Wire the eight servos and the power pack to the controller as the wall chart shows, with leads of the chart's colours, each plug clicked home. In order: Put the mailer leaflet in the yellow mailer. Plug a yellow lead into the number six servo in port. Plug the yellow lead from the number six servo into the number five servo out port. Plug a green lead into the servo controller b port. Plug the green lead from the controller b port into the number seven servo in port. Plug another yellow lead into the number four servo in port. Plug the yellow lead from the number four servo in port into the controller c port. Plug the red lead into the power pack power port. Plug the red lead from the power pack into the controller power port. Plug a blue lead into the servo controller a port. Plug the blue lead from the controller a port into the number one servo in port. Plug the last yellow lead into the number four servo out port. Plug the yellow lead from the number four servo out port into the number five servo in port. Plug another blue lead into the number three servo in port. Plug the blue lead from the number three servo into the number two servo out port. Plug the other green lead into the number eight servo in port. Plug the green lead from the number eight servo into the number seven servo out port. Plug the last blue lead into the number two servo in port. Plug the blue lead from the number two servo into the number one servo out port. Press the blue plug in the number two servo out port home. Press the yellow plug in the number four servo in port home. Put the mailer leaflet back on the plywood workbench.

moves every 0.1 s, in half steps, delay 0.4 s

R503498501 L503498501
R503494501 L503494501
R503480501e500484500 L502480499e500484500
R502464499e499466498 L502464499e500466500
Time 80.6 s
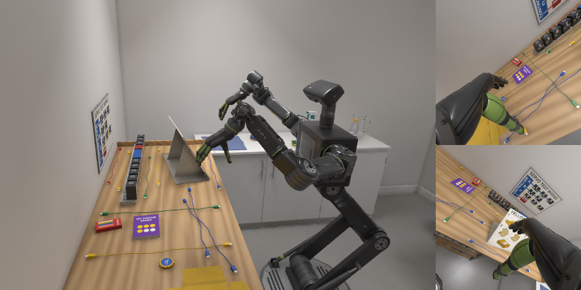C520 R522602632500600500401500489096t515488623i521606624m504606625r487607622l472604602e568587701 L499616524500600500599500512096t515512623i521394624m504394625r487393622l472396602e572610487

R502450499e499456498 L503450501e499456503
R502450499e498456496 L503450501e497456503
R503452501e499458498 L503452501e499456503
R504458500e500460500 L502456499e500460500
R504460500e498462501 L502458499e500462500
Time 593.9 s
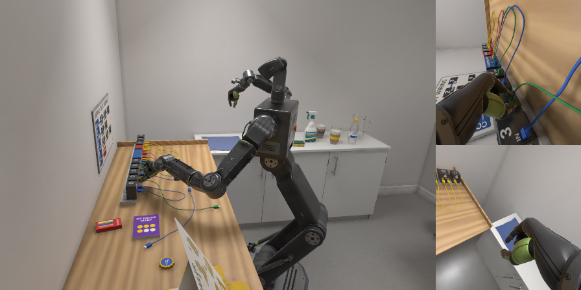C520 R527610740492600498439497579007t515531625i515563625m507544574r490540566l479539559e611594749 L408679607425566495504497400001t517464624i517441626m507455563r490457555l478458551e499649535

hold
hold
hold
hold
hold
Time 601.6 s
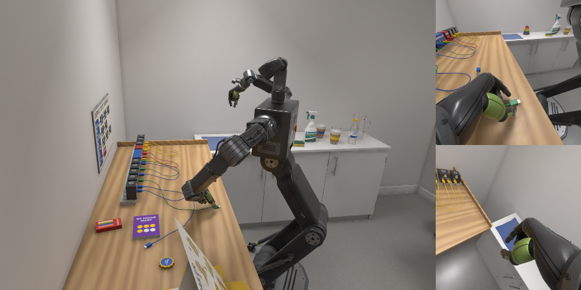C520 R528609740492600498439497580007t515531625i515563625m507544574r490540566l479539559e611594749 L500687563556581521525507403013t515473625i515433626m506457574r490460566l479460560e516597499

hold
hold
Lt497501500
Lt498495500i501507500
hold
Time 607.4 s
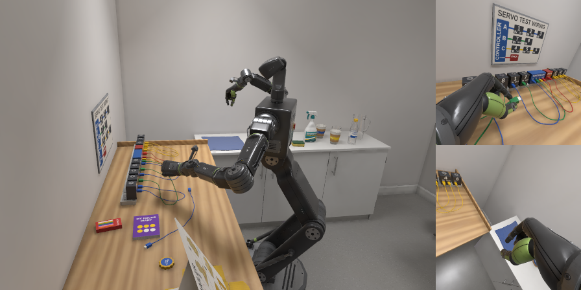C520 R521609750492600498434497575007t515531625i515563625m507544574r490540566l479539559e602594768 L444663605477563574596529505002t519466625i516443626m506455562r490457556l478458551e527626516

B522437545
L501498502 B522436545
B522438544
B521441541
B519446538
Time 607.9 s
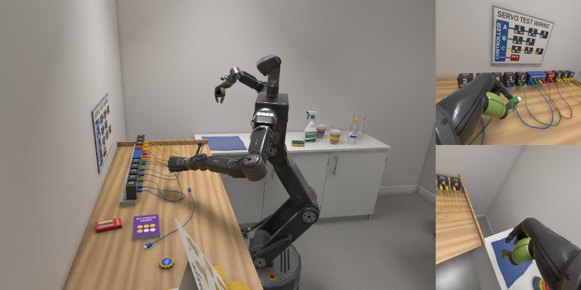C520 R502609772493600496424497565007t515531625i515563625m507544574r490540566l479539559e579594803 L447664617466564569594529519002t518466625i516443626m506455562r490457556l478458551e544626542

B517451535
B514457531
B512464525
B509473519
B506482512
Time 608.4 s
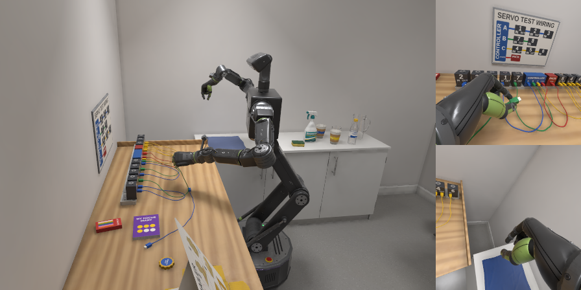C520 R479610793494600495415497552007t515531625i515563625m507544574r490540566l479539559e551594833 L449663631456564563590529534002t518466625i516443626m506455562r490457556l478458551e556626570

B502491506
hold
hold
hold
hold
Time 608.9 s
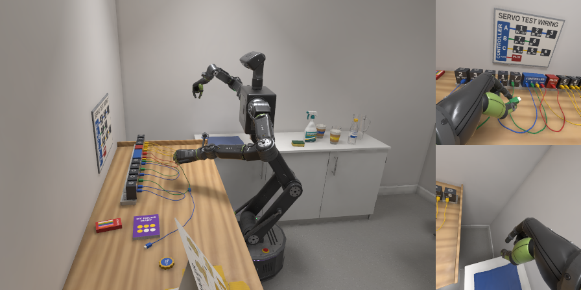C520 R468610800494600494411497546007t515531625i515563625m507544574r490540566l479539559e539594844 L449663637451564559587529540002t518466625i516443626m506455562r490457556l478458551e560626582

hold
hold
hold
hold
L497502497500496500500
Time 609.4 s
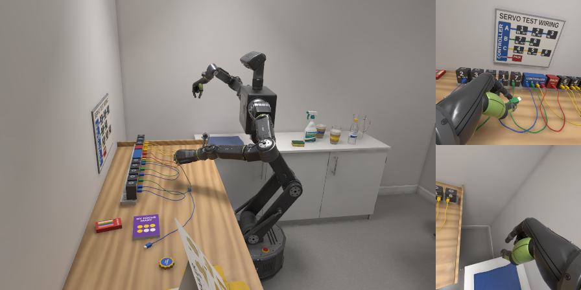C520 R468609800494600495411497546007t515531625i515563625m507544574r490540566l479539559e539594844 L450663637451564560587529540002t518466625i516443626m506455562r490457556l478458551e560626582

L489508496500490500500
L480518494501482502500
L470526492503474501500
L459530493503468501500
L451528494503464501500
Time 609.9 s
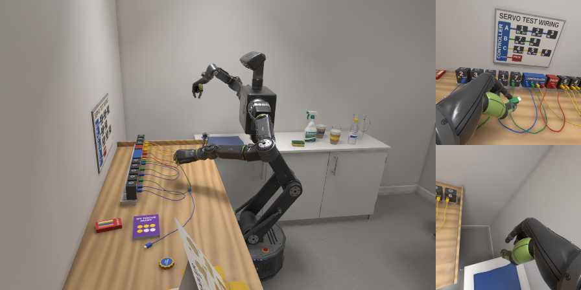C520 R468609800494600495411497546007t515531625i515563625m507544574r490540566l479539559e539594844 L449664637450564559586529541002t518466625i516443626m506455562r490457556l478458551e560627583

L449522499503462501500t500486496i503516494
L447514505503460501500t500483495i503518493e452578573
L446504512503460501500t500481493i504520491
L446496516502460499500t500478492i504522490
L447492518504460498500t501476490i504525488
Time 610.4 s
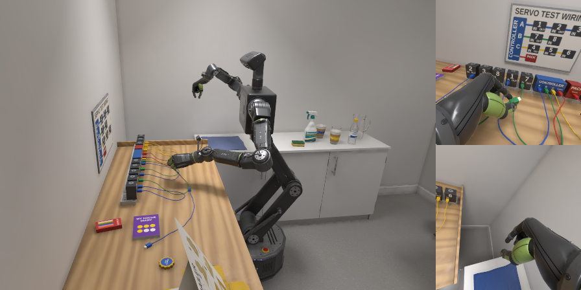C520 R468609800494600495411497546007t515531625i515563625m507544574r490540566l479539559e539594844 L440671635437562547574528561002t518466625i516443626m506455562r490457556l478458551e556645593

L448488517504460498500t503473489i501527487
L455486517505462497500t505473489e426520583
L459484517505462496500i504526487e428508578
L466486518506462493500t504476491i503523489e431502578
L475492523507464490500t504479492i503520491e434496577
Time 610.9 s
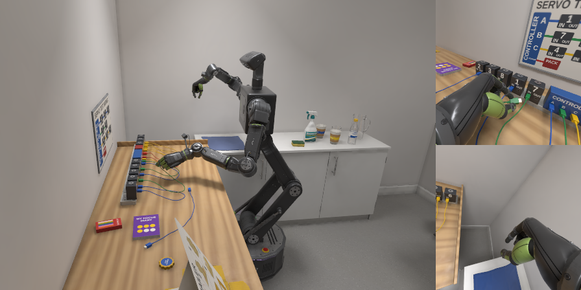C520 R468609800494600495411497546007t515531625i515563625m507544574r490540566l479539559e539594844 L424672637425561523547526584002t516466625i518444626m506455562r490457556l478458551e541663614

L482496524508464490500t503486496i502513495e436484567
L487496524509464487500t503487496i502513496e436472552
L492496521511466486500t501484495i502515494e440468552
L498498523511468486500t501485495i502515494e447470557
L502500523513468485500t500487496i502513495
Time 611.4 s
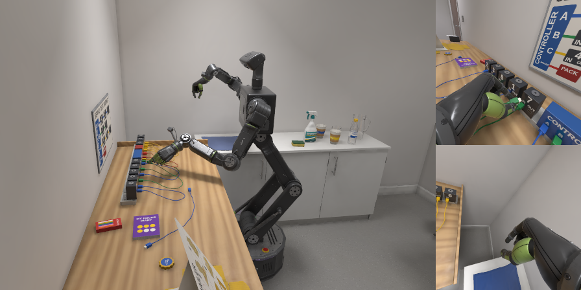C520 R468610800494600495411497546007t515531625i515563625m507544574r490540566l479539559e539594844 L413669642425566498513519597002t518467625i516444626m506455562r490457556l478458551e519664639

L501506522512470483500
L497518517509476487500
L494526511507482490500
L493528503506490493500
L495520498503496497500e488488503
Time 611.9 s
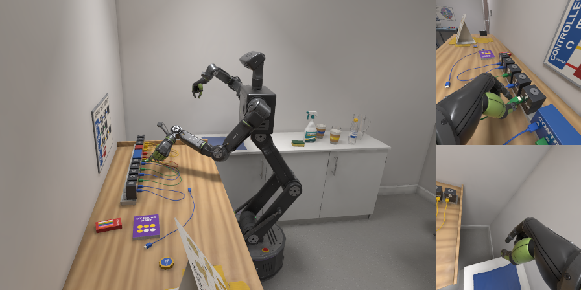C520 R468610800494600495411497546007t515531625i515563625m507544574r490540566l479539559e539594844 L412670648437576483484508598002t519467625i516443626m506455562r490457556l478458551e505656653

L499512498e494494496
hold
hold
hold
hold
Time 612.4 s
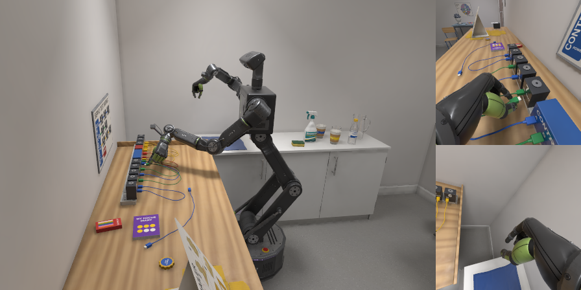C520 R468610800494600495411497546007t515531625i515563625m507544574r490540566l479539559e539594844 L410677650445581480473506596002t519467625i516443626m506455562r490457556l478458551e501652658

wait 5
Lt499487496
L503498497
L502498495
hold
hold
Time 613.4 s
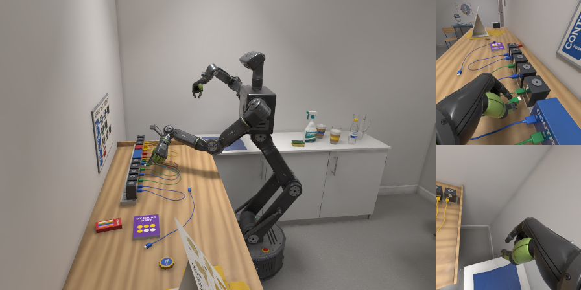C520 R468610800494600495411497546007t515531625i515563625m507544574r490540566l479539559e539594844 L410677650444581480474505596002t519467625i516443626m506455562r490457556l478458551e501652658

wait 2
L501502497500502500500
L498508496498506501500
L497510495496508500500
L495508494497506499500
L490506493498504501500
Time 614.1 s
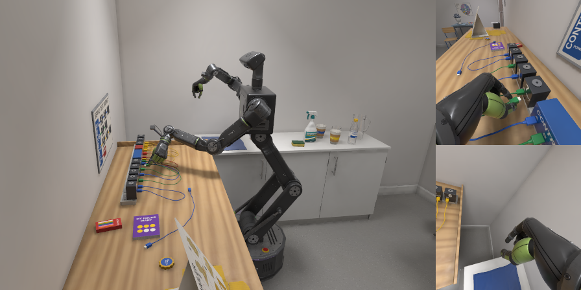C520 R468610800494600495411497546007t515531625i515563625m507544574r490540566l479539559e539594844 L410677650444581480474506596002t518467625i516443626m506455562r490457556l478458551e501652657

L491502495
L492500497500502500500
L493496499
hold
L501498497
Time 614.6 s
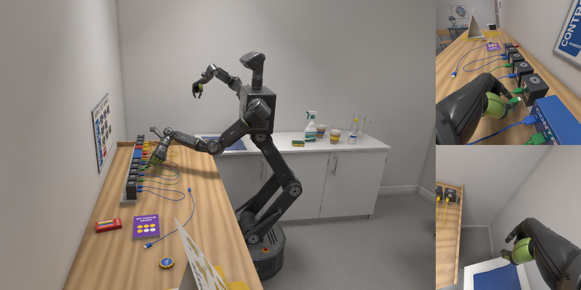C520 R468609800494600495411497546007t515531625i515563625m507544574r490540566l479539559e539594844 L409679649444580481478508597002t518467625i516443626m506455562r490457556l478458551e502653657

hold
hold
hold
hold
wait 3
L504498500
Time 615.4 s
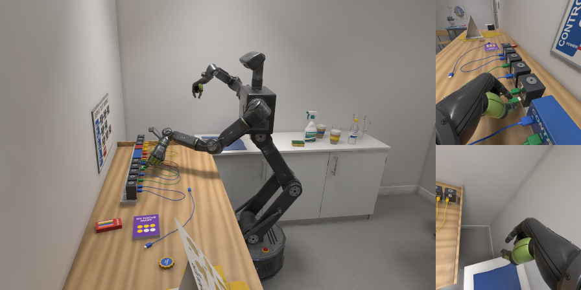C520 R468610800494600495411497546007t515531625i515563625m507544574r490540566l479539559e539594844 L407679648444580482479508598002t518467625i516443626m506455562r490457556l478458551e501651657

L503500503
hold
L500498500
hold
hold
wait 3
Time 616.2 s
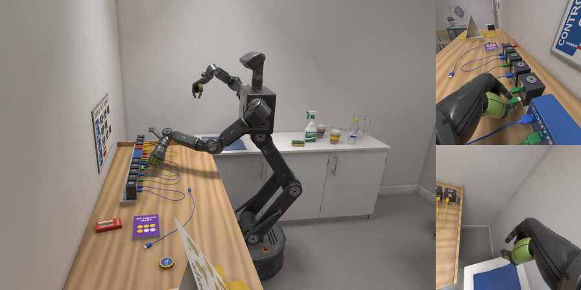C520 R468610800494600495411497546007t515531625i515563625m507544574r490540566l479539559e539594844 L407680649444581482479508598002t518467625i516443626m506455562r490457556l478458551e501651657

hold
hold
L501498497
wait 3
L499498498
L497496497
L495496498
L495498498t498487496i502514495
L492498497
L490498498t500486496i503516495e486484498
L488500499t501484495i503518493e485482496
L488500497t503482494i504521491e486484498
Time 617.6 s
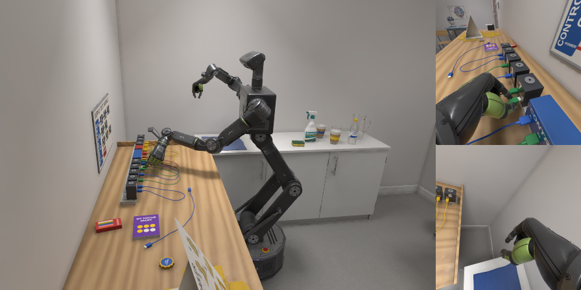C520 R468610800494600495411497546007t515531625i515563625m507544574r490540566l479539559e539594844 L406679649444581481479508598002t518467625i516443626m506455562r490457556l478458551e500650658

L486500498t504480492i505524489
L484500499t505477491i505526488
Lt505475490i505528487
hold
L488500499t506476491
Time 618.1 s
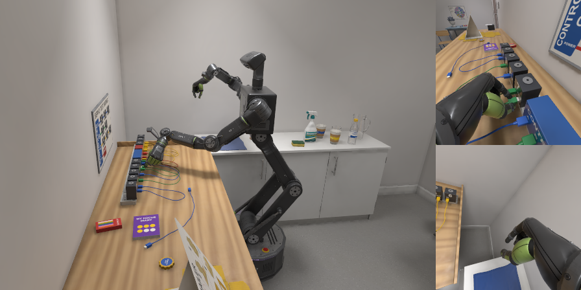C520 R468609800494600495411497546007t515531625i515563625m507544574r490540566l479539559e539594844 L404680648444581481479508597002t515466624i516442626m506455562r490457556l478458551e498648657

hold
hold
L483498501501498502500
L478498501503494501500
L480498500t503475490i505528487e479470507
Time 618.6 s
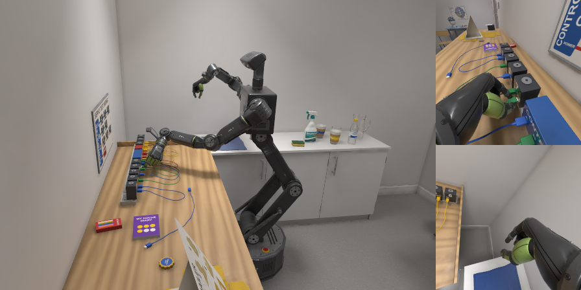C520 R468609800494600495411497546007t515531625i515563625m507544574r490540566l479539559e539594844 L404680648444581481478508597001t515465624i516442626m506455563r490457556l478458551e497647657

L482500499e486478498
L483500497501504502500
L488502497499506503500
L497502497
L505502497
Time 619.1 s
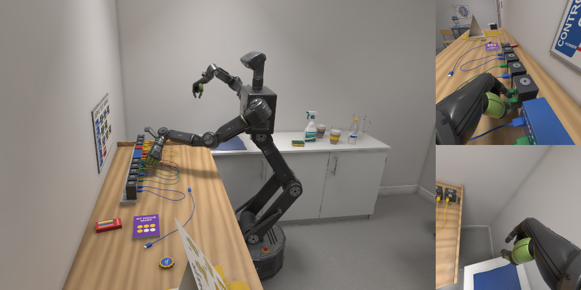C520 R468609800494600495411497546007t515531625i515563625m507544574r490540566l479539559e539594844 L402679648445581480475507597000t513463624i515441626m506455563r490457556l478458551e494643658

L509500496500504500500
L512500497500504500500t504476490
hold
Lt502478491i505526488
L503498497t502476490i505528487
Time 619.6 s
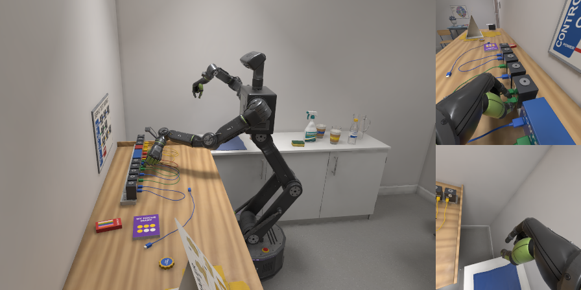C520 R468609800494600495411497546007t515531625i515563625m507544574r490540566l479539559e539594844 L403679648444580480477508597000t513464624i516441626m506455563r490457556l478458551e495645657

L498498496
hold
L499498498t502478491i504525489
Lt503475490i504528487
Lt503478491i504525489
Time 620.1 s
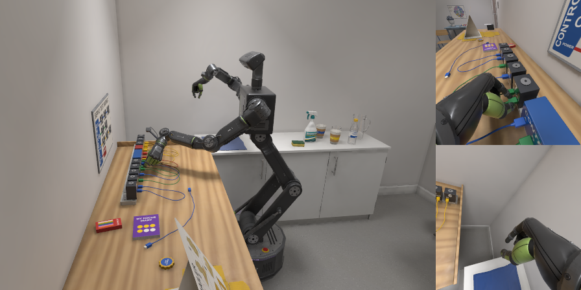C520 R467610800494600495411497546007t515531625i515563625m507544574r490540566l479539559e539594844 L403679648443580481479508597001t514464624i516442626m506455563r490457556l478458551e497647655

Lt503481493i504522491
Lt503479492i504524490
Lt502483494i503520493
Lt500494498i500507498
Lt500501500i499499500
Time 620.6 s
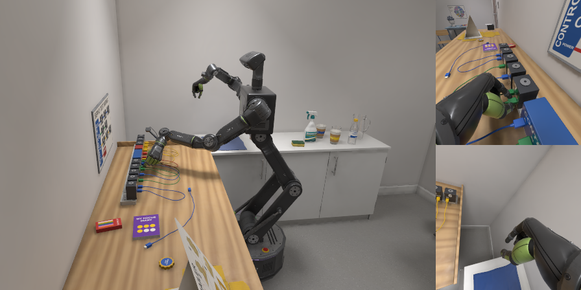C520 R468610800494600495411497546007t515531625i515563625m507544574r490540566l479539559e539594844 L403679648444580481479508597001t513464624i516442626m506455563r490457556l478458551e496646655

Lt500503500i499497499
Lt500505500i499495499
Li500496500
hold
Lt500499500i500496501
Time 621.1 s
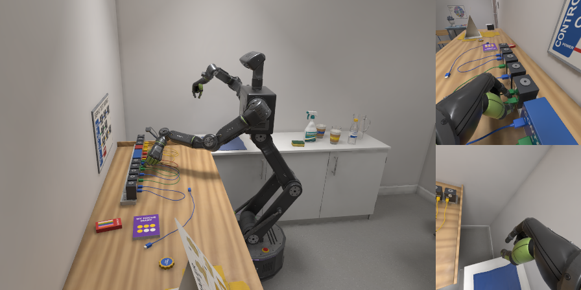C520 R468610800494600495411497546007t515531625i515563625m507544574r490540566l479539559e539594844 L403679648444580481479508597004t513466624i516440626m506455563r490457556l478458551e496646655

Lt500499500i499495501
L505494496
L507486497i499494501
L512472497
L517456499i499494500
L521446502497504499500i500498500m500500501r500500501
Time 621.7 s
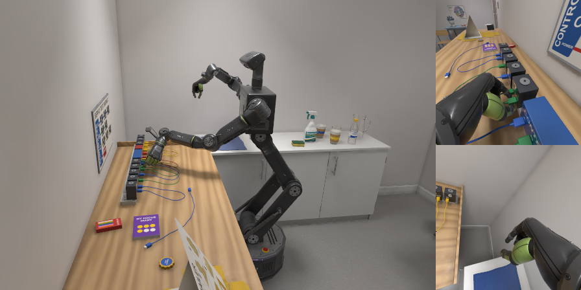C520 R468610800494600495411497546007t515531625i515563625m507544574r490540566l479539559e539594844 L403679648444580481479508597007t512469624i516439626m506455563r490457556l478458551e496646655

L518444505494506496500t501504500i500498499m500500502r500501502l501502503
L511454506488512492500t502504500i500500499m500501507r500502506l501502506
L503466507482516489500m500501505r500501504
L499480507477520489500i500501500m500503505r500502506l500501502
L495488509474522488500m500500505r500501505l500500502e493490490
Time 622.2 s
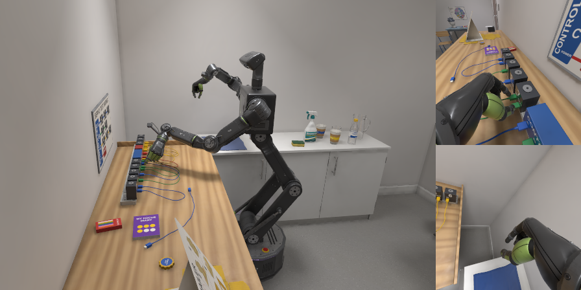C520 R468609800494600495411497546007t515531625i515563625m507544574r490540566l479539559e539594844 L406670648444581481481509598010t512469624i515432626m506455563r490457556l478458551e497647652

L496494511474522488500m500500505r500502503
L496494511474520486500r500500502l500500502
L500492513472520487500r500500501l500500502
L502490514472520487500m500499501
L502492514474520486500
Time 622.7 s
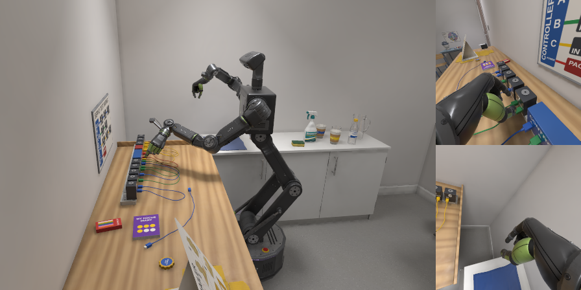C520 R468610800494600495411497546007t515531625i515563625m507544574r490540566l479539559e539594844 L406663651449582474499529596013t514473624i515432626m507458571r490460564l479461557e496645649

L501492513474518486500
L503492512472518487500
L505494511472518487500
L505496511472518487500
L503496512472518487500
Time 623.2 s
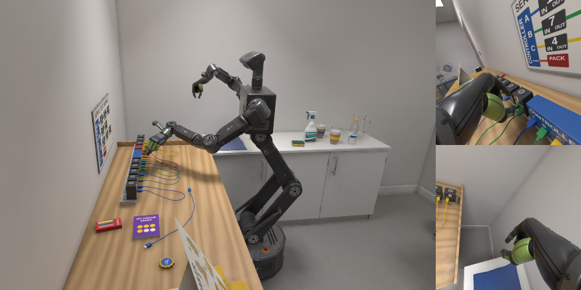C520 R468610800494600495411497546007t515531625i515563625m507544574r490540566l479539559e539594844 L406662654454581462521551584013t514473624i515433626m507456574r490460566l478461559e496644649

L502496510474518488500
L504496509474518488500
L505498506472518487500e497492484
L505498506472518487500
L503498505475516489500
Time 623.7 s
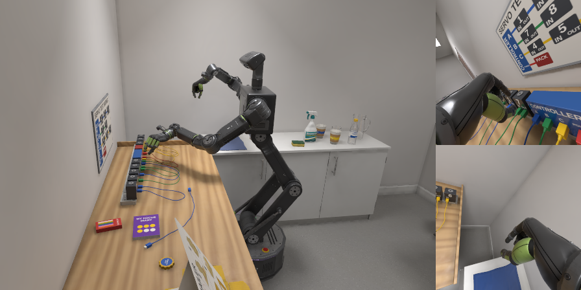C520 R468610800494600495411497546007t515531625i515563625m507544574r490540566l479539559e539594844 L407661657457574449541567562013t514473624i515433626m507456574r490460566l478461559e496644646

L503500505479514492500
L503500503485510496500
L504498500490506498500
hold
L502498499
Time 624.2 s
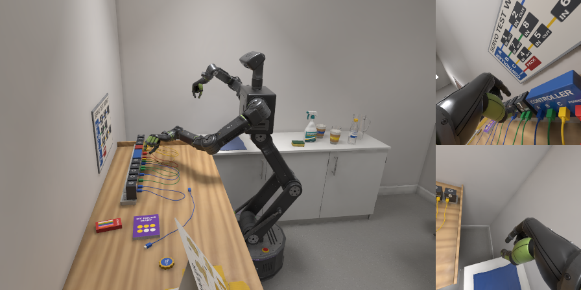C520 R468609800494600495411497546007t515531625i515563625m507544574r490540566l479539559e539594844 L407660659456566439556573540013t514473624i515433626m507456574r490460566l478461559e496643643

hold
hold
hold
B500504500
B499512500
B498521501
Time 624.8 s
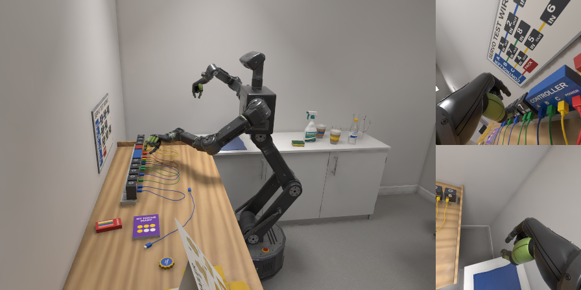C520 R468610800494600495411497546007t515531625i515563625m507544574r490540566l479539559e539594844 L407660660455562436559575530013t514473624i515433626m507456574r490460566l478461559e496643641

B498529501
B498537502
B497545502
B496551502
B496556502
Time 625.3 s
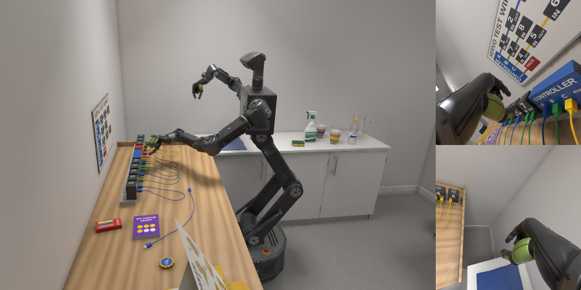C520 R469610793494600494411497545007t515531625i515563625m507544574r490540566l479539559e539594836 L408660652455562436559575531013t514473624i515433626m507456574r490460566l478461559e498643633

B496561502
B496566502
B495569503
B495571503
B495571503
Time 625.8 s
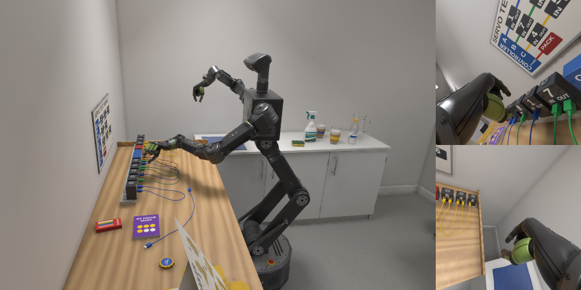C520 R471610767494600495411497545007t515531625i515563625m507544574r490540566l479539559e541594815 L412660626455562436559575531013t514473624i515433626m507456574r490460566l478461559e501643611

B495571502
B495570503
B495567503
B495564503
B496560502
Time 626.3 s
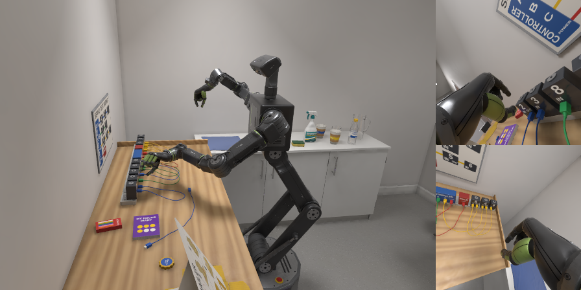C520 R475609729494600495410497544007t515531625i515563625m507544574r490540566l479539559e545594778 L418660587456562435559575532013t514473624i515433626m507456574r490460566l478461559e507643574

B497554502
B497548502
B497542501
B497534501
B498526501
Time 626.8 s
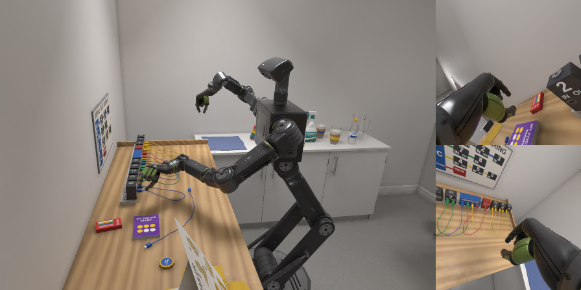C520 R480609693494600495410497543007t515531625i515563625m507544574r490540566l479539559e550594743 L423660551457562435558575532013t514473624i515433626m507456574r490460566l478461559e513643539

B499517501
B500509500
hold
hold
hold
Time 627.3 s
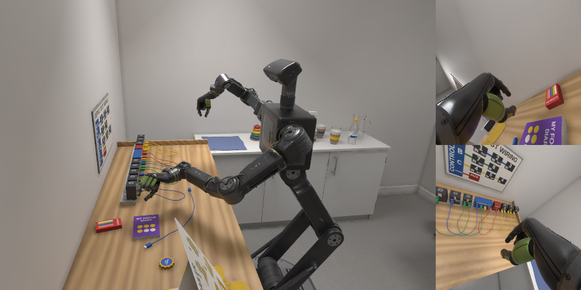C520 R483609673494600495410497543007t515531625i515563625m507544574r490540566l479539559e552594720 L427660531457562435558575533013t514473624i515433626m507456574r490460566l478461559e516643516

hold
hold
hold
hold
hold
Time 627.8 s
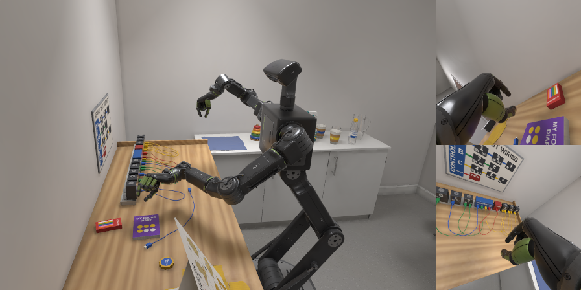C520 R482610674494600494410497543007t515531625i515563625m507544574r490540566l479539559e552594720 L426660531457562434558575532013t514473624i515433626m507456574r490460566l478461559e516643516

hold
hold
L502498495499502498500
L500500491496506495500
L499502487492514493500
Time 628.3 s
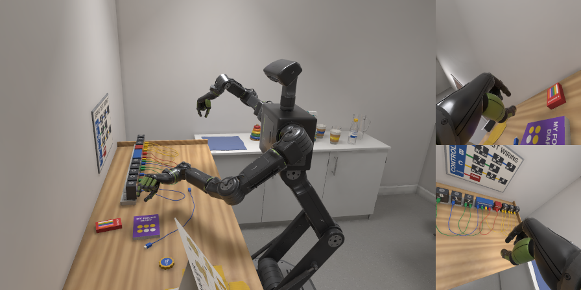C520 R482610673494600495410497543007t515531625i515563625m507544574r490540566l479539559e552594720 L427660531457562435558575532013t514473624i515433626m507456574r490460566l478461559e516643515

L497504484489520490500
L496506478483524488500
L495506476481526487500
L496504473481528487500
L500502471480528485500
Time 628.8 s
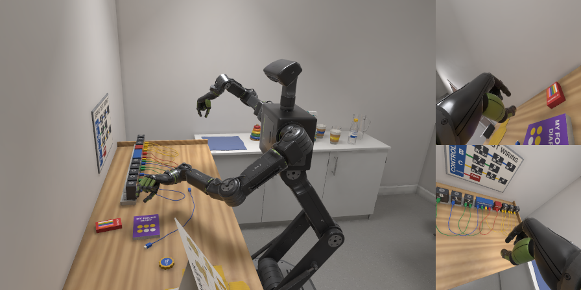C520 R482610673494600495410497543007t515531625i515563625m507544574r490540566l479539559e552594720 L426661529454561435565573523013t514473624i515433626m507456574r490460566l478461559e518643510

L504502470482528484500
L507500468482528484500
L510500465483528483500e523466436
L512498464483528482500
L518496463482528480500
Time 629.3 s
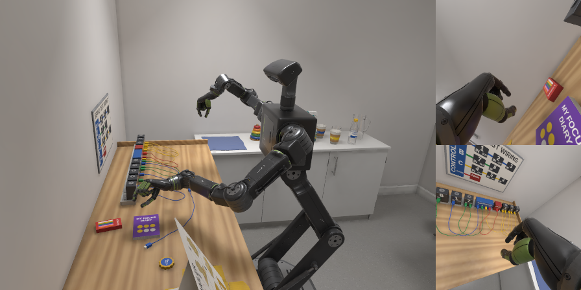C520 R482610673494600495410497543007t515531625i515563625m507544574r490540566l479539559e552594720 L424662523447556436575566495013t514473624i515433626m507456574r490460566l478461559e522640499

L523494463482528480500
L526494461484528479500
L532492459484526479500
L537490456484526479500
L544492457483526477500
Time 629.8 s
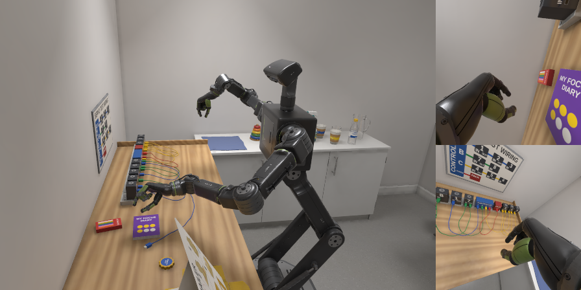C520 R482609673494600494410497543007t515531625i515563625m507544574r490540566l479539559e552594720 L428662513440555442580547462013t514473624i515433626m507456574r490460566l478461559e531630479

L545498459485524476500
L542512463487520477500
L532538470489516481500
L519564478492512484500e504498498
L507580486496506486500e493514508
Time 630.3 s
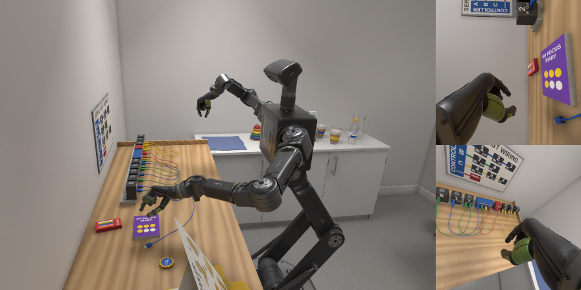C520 R483609673494600495410497543007t515531625i515563625m507544574r490540566l479539559e552594720 L438661502439559447575522438013t514473624i515433626m507456574r490460566l478461559e542617466

L500576491498504492500e488524512
L500558496
L501534497499500498500
L502514499
hold
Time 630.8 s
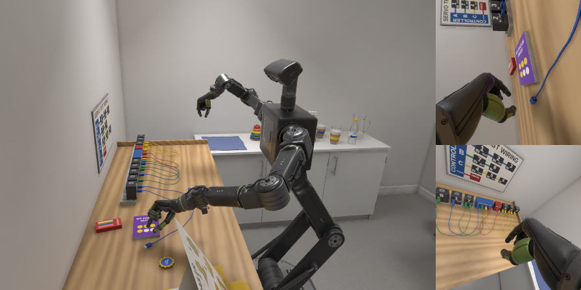C520 R482610673494600495410497543007t515531625i515563625m507544574r490540566l479539559e552594720 L442678497442564449571508430013t514473624i515433626m507456574r490460566l478461559e544618465

hold
hold
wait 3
L499500498
L498504496
L497510495
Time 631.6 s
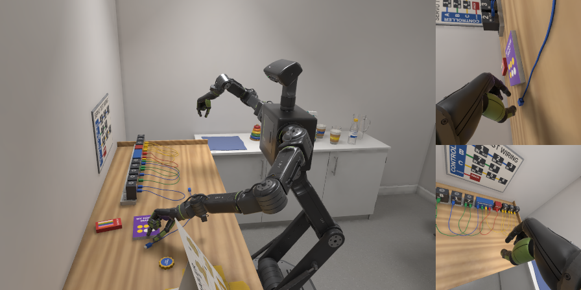C520 R482609673494600495410497543007t515531625i515563625m507544574r490540566l479539559e552594720 L442683497443564449571507430013t514473624i515433626m507456574r490460566l478461559e543620466

L498514492
L498516492500498500500
L497518495
L499516498
L502514499
L502508499
